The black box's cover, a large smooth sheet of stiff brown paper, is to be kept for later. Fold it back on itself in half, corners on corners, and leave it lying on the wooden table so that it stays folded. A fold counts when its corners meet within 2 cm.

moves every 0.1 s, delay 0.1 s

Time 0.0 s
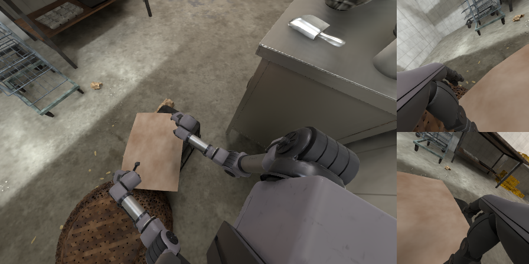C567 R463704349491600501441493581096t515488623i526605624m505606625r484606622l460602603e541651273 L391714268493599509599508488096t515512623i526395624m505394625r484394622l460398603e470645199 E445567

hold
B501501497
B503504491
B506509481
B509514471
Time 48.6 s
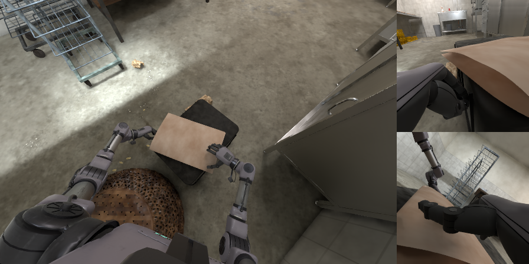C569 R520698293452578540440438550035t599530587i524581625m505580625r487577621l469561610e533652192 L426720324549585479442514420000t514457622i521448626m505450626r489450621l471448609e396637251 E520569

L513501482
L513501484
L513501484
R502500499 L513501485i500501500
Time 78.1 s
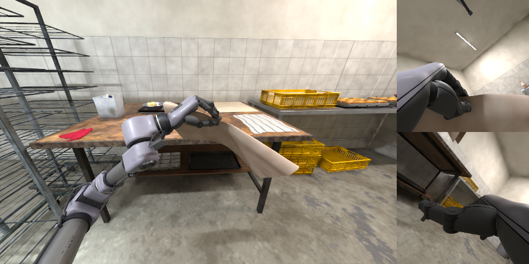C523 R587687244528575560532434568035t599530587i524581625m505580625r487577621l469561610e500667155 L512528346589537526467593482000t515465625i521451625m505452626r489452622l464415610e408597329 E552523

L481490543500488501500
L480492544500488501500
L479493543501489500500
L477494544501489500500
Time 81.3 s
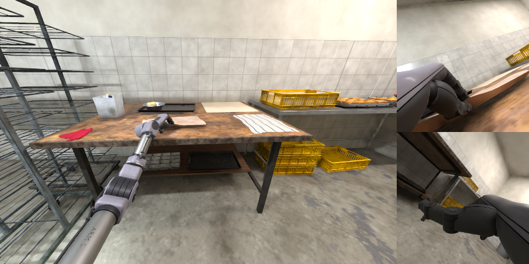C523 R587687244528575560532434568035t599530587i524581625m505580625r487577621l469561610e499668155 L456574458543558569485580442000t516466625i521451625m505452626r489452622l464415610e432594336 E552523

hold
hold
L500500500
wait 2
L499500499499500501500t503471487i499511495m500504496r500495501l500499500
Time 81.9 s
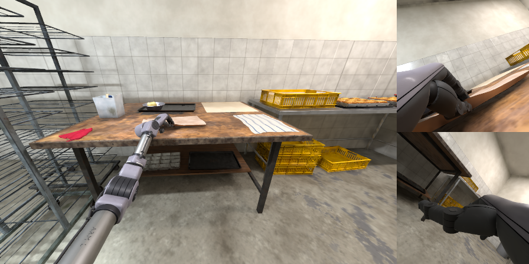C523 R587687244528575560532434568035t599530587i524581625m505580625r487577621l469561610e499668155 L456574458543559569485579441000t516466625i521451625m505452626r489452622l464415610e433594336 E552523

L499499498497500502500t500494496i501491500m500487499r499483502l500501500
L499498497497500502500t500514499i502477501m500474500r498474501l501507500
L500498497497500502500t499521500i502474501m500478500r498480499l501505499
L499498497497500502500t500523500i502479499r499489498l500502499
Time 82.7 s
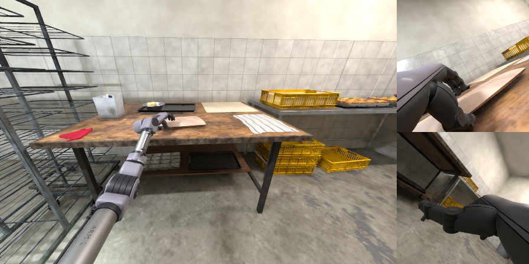C523 R587687244528575560532434568035t599530587i524581625m505580625r487577621l469561610e499668155 L455572456540566563481573435049t515486624i523421625m505423626r486422622l465422609e434591336 E552523

L500499497497500502500t500499500
L498498493498502503500
L497496488500504504500
L495494482500506505500
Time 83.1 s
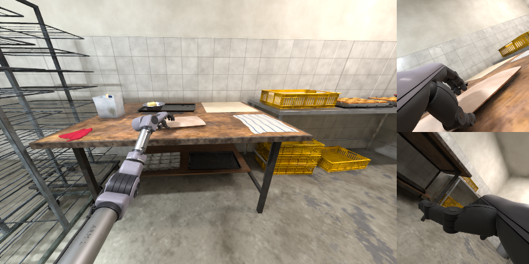C523 R587687244528575560532434568035t599530587i524581625m505580625r487577621l469561610e499668155 L454572453538570560477570432047t515485624i523423625m505422625r486422622l465422609e434590336 E552523

L494494479500508506500
L493493475500510508500
L494492473500511508500
L509489473502510506500
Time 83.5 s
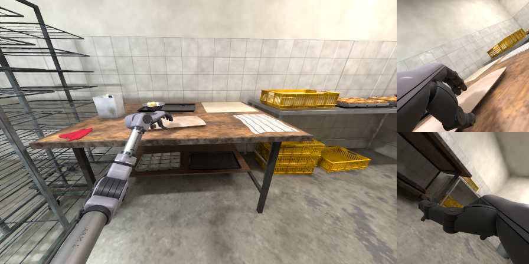C523 R587687244528575560532434568035t599530587i524581625m505580625r487577621l469561610e499667155 L452569444537574556462567436047t515485624i523423625m505422625r486422622l465422609e424593334 E552523

L528485474504510503500
L540486474504510501500
L542488474503509501500
L541492473503509501500
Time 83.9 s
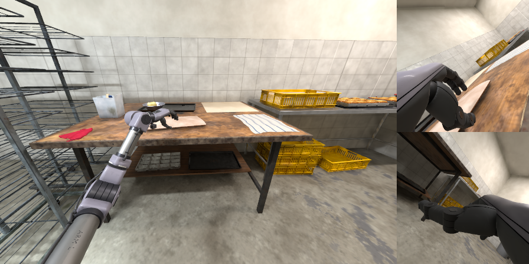C523 R587687244528575560532434568035t599530587i524581625m505580625r487577621l469561610e499668155 L464563432541573554451568446047t515485624i523423625m505422625r486422622l465422609e417595332 E552523

L541494471503510501500
L539498470503510501500
L539502469502510501500
L538506469502510501500
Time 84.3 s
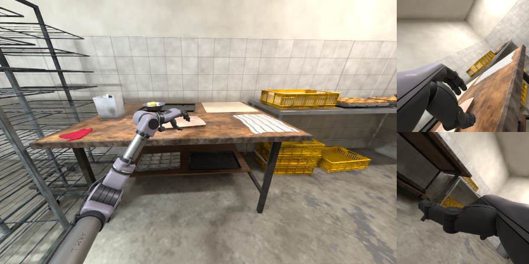C523 R587687244528575559532434568035t599530587i524581625m505580625r487577621l469561610e499667155 L482561419547571552442569457047t515485624i523423625m505422625r486422622l465422609e418599332 E552523

L537509469501510500500
L536512469500510500500
L534515469500510501500
L533518468500510501500
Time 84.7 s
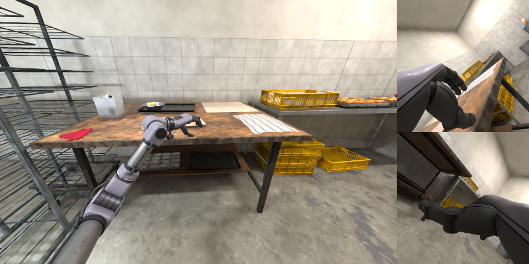C523 R587687244528575559532434568035t599530587i524581625m505580625r487577621l469561610e499668155 L498566406553571545436569467047t515485624i523423625m505422625r486422622l465422609e419604331 E552523

L531519468499510500500
L530521467498510500500
L529522466498509500500
L527523466498509499500
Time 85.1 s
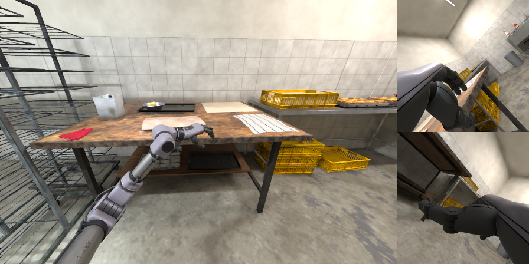C523 R587687244528575559532434568035t599530587i524581625m505580625r487577621l469561610e499668155 L512575391559572536431568475047t515485624i523423625m505422625r486422622l465422609e420610330 E552523

L524524465498510499500
L522525463497510499500
L521524462496509499500
L519523463496509499500
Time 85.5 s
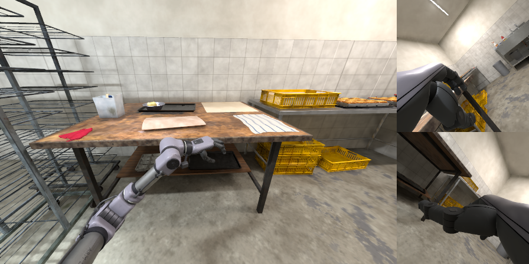C523 R587687244528575559532434568035t599530587i524581625m505580625r487577621l469561610e499668155 L523585375564572526429569483047t515485624i523423625m505422625r486422622l465422609e420617327 E552523

L517522462496509498500
L511515474497506499500
L504506490
hold
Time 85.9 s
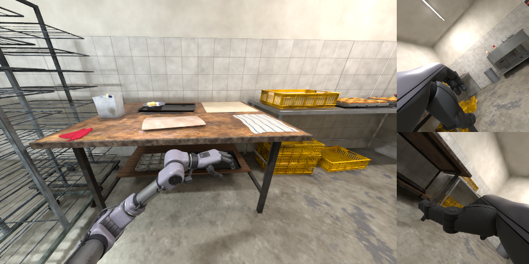C523 R587687244528575559532434568035t599530587i524581625m505580625r487577621l469561610e499667155 L529593361567572516429569486047t515485624i523423625m505422625r486422622l465422609e420624324 E552523

L499499501500501500500
hold
L500500500
hold
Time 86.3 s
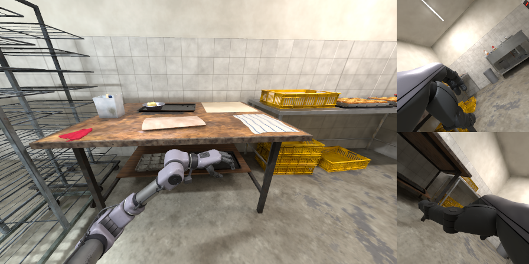C523 R587687244528575560532434568035t599530587i524581625m505580625r487577621l469561610e499668155 L529593361567572515429569487047t515485624i523423625m505422625r486422622l465422609e420623323 E552523

hold
hold
hold
hold
hold
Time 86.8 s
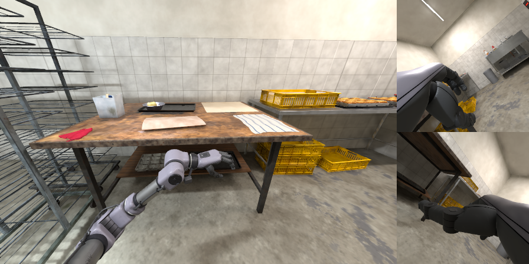C523 R587687244528575560532434568035t599530587i524581625m505580625r487577621l469561610e499668155 L529592361567572515429569487047t515485624i523423625m505422625r486422622l465422609e420623323 E552523

hold
hold
hold
hold
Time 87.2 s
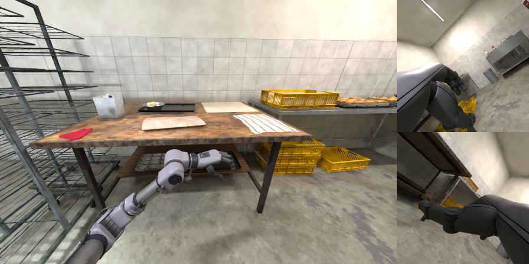C523 R587687244528575560532434568035t599530587i524581625m505580625r487577621l469561610e499668155 L529592361567572515429569487047t515485624i523423625m505422625r486422622l465422609e420623323 E552523

hold
hold
hold
hold
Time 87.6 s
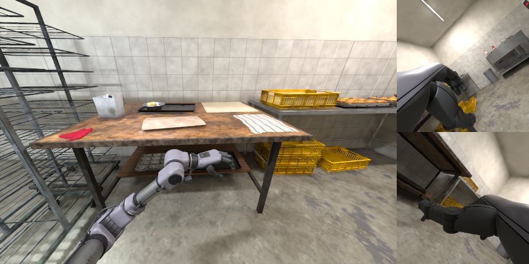C523 R587687244528575560532434568035t599530587i524581625m505580625r487577621l469561610e499668155 L529592361567572515429569487047t515485624i523423625m505422625r486422622l465422609e420623323 E552523

done
